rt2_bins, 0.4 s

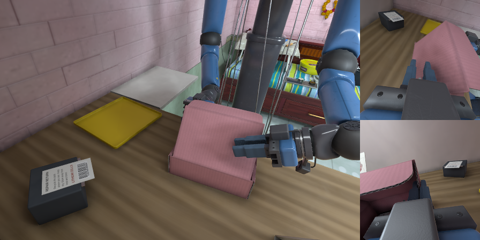R 508 -174 935, 99 -10 5, -10 -99 -5, 6. L 582 -9 954, -1 -91 -42, -100 1 0, 20. Base. Camera 992 -31 1300, -77 -26 -58, -35 93 5

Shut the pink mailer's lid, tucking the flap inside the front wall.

0 126 128 129 128 128 128 200 125 129 127 128 128 128 200 128 128 128
